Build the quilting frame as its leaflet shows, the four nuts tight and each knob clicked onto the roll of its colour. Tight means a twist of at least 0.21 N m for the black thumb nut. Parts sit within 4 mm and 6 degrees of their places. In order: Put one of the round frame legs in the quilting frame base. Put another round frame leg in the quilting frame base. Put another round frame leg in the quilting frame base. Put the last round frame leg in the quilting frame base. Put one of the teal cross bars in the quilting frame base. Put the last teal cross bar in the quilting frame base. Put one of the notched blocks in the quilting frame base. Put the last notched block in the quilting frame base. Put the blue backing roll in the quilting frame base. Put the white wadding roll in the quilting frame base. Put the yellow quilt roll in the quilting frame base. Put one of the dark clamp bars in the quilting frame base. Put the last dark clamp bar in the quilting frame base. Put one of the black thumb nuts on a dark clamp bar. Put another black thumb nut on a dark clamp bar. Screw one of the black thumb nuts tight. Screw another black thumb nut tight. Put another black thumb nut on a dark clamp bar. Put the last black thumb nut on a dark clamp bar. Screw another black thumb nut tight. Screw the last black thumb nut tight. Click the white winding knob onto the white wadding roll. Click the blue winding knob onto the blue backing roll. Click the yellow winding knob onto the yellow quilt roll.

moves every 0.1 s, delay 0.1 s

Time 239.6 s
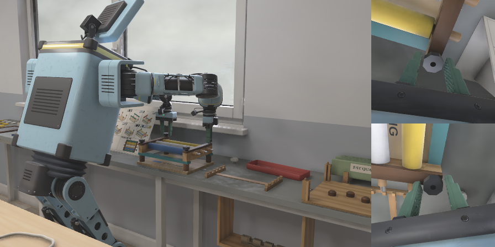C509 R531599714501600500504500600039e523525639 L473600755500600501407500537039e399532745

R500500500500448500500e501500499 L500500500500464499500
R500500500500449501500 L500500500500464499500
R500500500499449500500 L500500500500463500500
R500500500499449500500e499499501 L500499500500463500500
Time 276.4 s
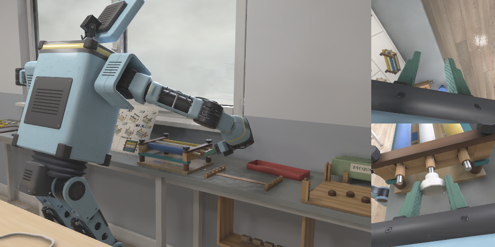C509 R529608684429549551559500581038e523549602 L363578758500600501407500464042e287520746

L499500501
R495498502
R496498503
R496498503
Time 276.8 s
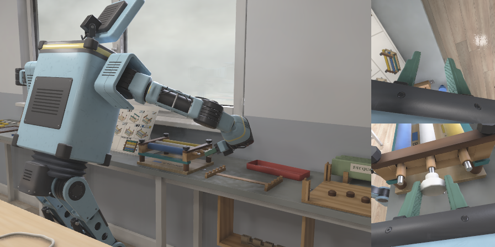C509 R529608684429549551559500581038e523549602 L363578758500600501407500464042e287520746

R496498504
R497498504
R497498505
R497499505
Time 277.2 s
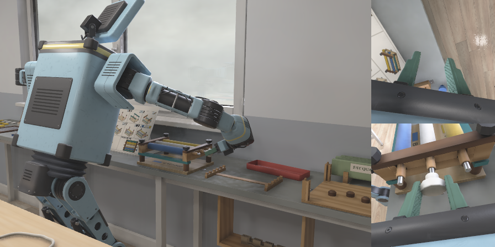C509 R529608685429549551559500581038e523549602 L363578758500600501407500464042e287520746

R497499505
R498501502
R499500500
R498500501
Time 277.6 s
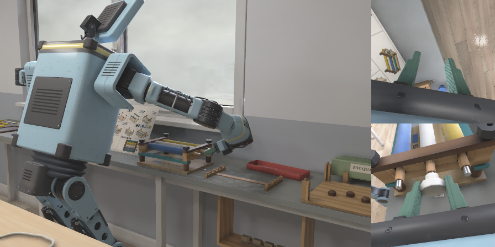C509 R528607686429549551558500581038e523549603 L363578758500600501407500464042e287520746

R497500502500499501500
R495500503
R494500504
R494500504
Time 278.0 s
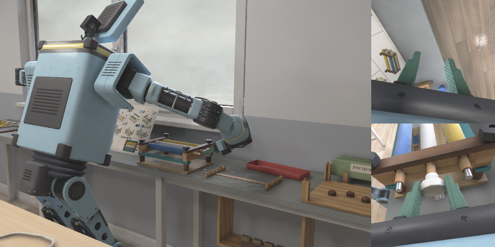C509 R527608687428549550558501582038e523550604 L363578758500600501407500464042e287520746

R492499505
R492499505
R491500506
R490500507
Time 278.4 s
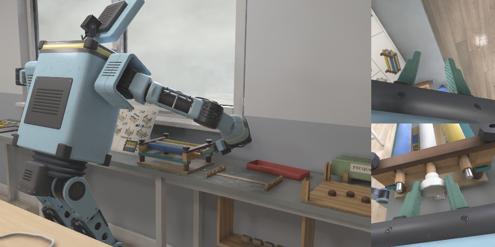C509 R527607687429549550558501581038e523549603 L363578758500600501407500464042e287520746

R489500507501498500500
hold
R488500507500498500500
hold
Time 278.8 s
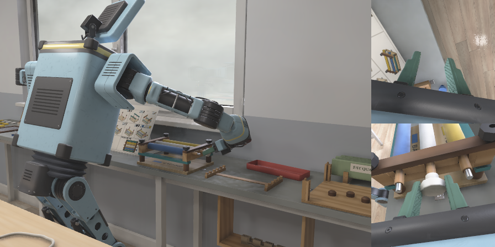C509 R527608687430550550558500581038e523549603 L363578757500600501407500464042e287520746

R499499501500500500500
hold
hold
R498500502
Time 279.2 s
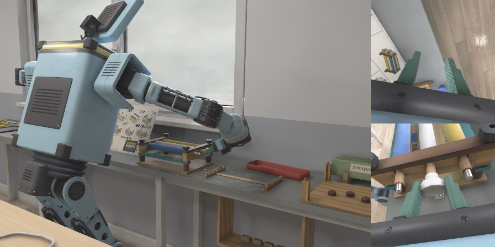C509 R527607687430551550558500581038e523549603 L362578758500600501407500464042e287520746

hold
hold
R500500500
R503500498
R505500497
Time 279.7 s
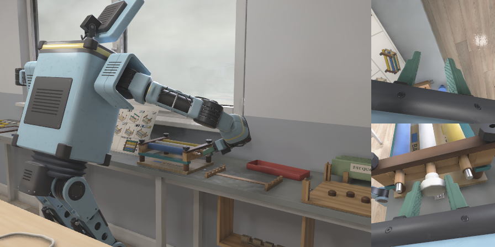C509 R527608687430551550558500581038e523549603 L363578758500600501407500464042e287520746

R504500497
R504500497
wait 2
R501500499
R499500501
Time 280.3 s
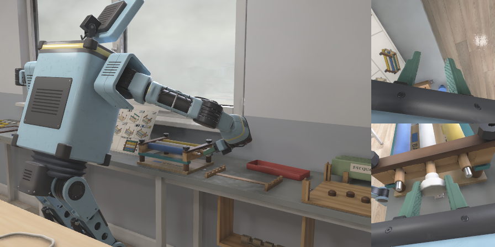C509 R527608687430550550558500581038e523549603 L362578758500600501407500464042e287520746

hold
hold
hold
R500499500500500500510
R500499500500500500507
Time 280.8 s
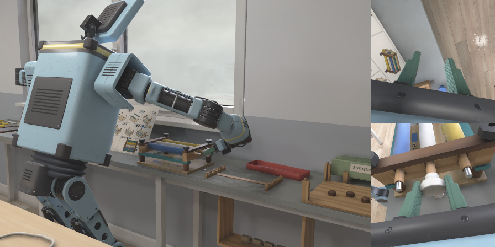C509 R527608687430550550558500581038e523549603 L363578758500600501407500464042e287520746

R500500500
hold
hold
hold
R503499498
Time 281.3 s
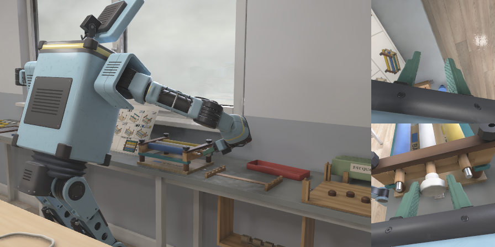C509 R527607687430550550558500581045e523549603 L363578758500600501407500464042e287520746

R510497493
R514487490
R513471490
R509460493
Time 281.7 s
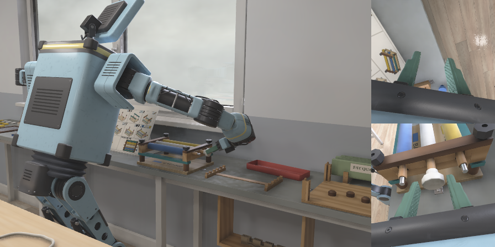C509 R532601683430550550558500581045e524546600 L363578758500600501407500464042e287520746

R505457497
R501463499
R500474500e502486494
R500485500
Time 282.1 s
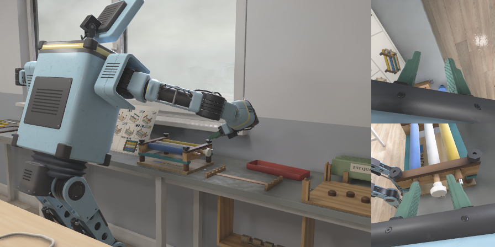C509 R533585682430551550558500581045e525539596 L363578758500600501407500464042e287520746

R500494500
hold
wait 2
B500502500
B501505500
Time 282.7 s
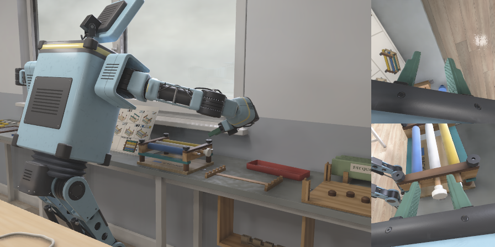C509 R533584682430550550558500581045e525538596 L363578758500600501407500464042e287520746

B501508500
B502511500
B502515500
B503519500
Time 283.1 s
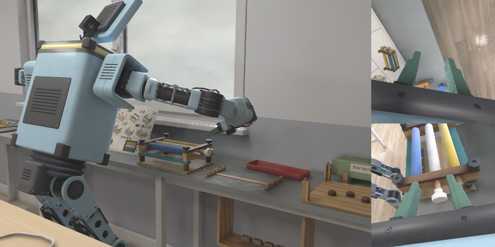C509 R530584685430550550558500581045e522538599 L360578761500600501407500464042e283520749

B503521501
B504524501
B504527501
B504529500
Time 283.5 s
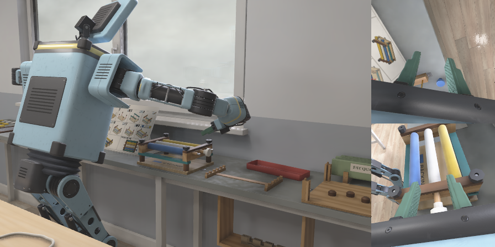C509 R523584692429550550558500581045e514538607 L352578768500600501407500464042e275520756

B504531501
B505533501
B505534501
B505536501
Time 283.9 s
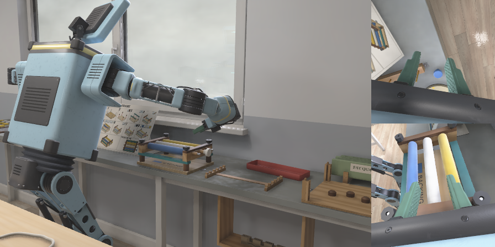C509 R513584703429550550558500582045e504538618 L342578777500600501407500464042e265520766

B506537501
B506538501
B506538501
B506539501
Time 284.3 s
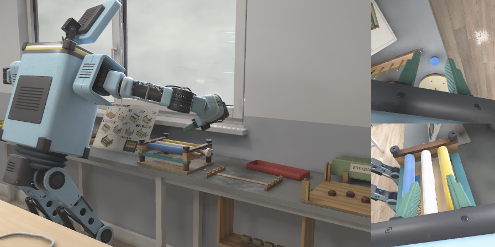C509 R500584715429550550558500582045e492538630 L329578789500600501407500464042e252520778

B505539501
B505538500
B506537500
B506536501
